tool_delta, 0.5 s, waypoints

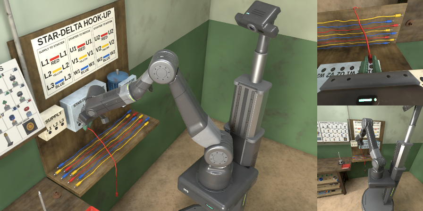R -341 929 1160, -33 92 22, -55 0 -83, 12. Base. Camera 1903, 0 57 82, 100 0 0

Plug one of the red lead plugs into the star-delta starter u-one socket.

R497500502500500500489 B500500500
